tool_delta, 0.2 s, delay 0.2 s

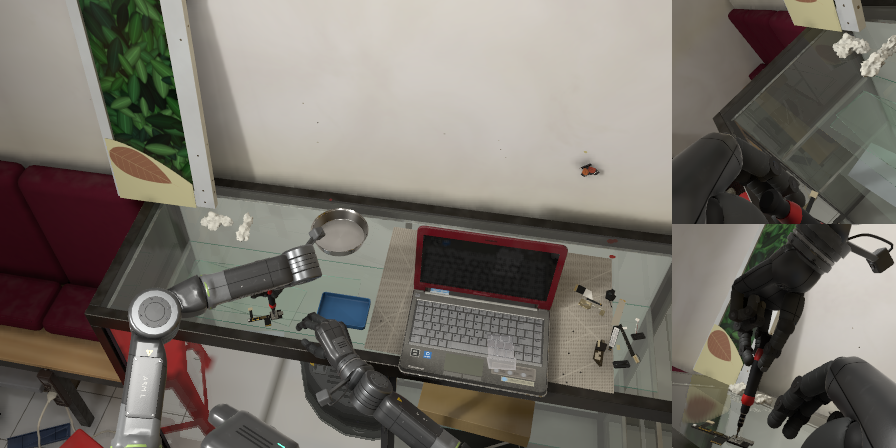R -133 1372 887, -62 57 53, -12 -74 66, 20, tips 15 29 125, 24 64 126, 6 64 125, -10 40 66, -21 39 60. L -211 1310 965, -2 100 7, 89 5 -45, 7, tips 15 -35 124, 26 -59 126, 6 -56 125, -10 -43 56, -22 -42 51. Camera 1422, -3 75 66, 100 5 0

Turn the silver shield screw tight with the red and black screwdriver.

R500500500500500500499t500500500i500500500m501500500r500500501l501500500 L500502501500500500493t506481493i495518492m500503499l500500500
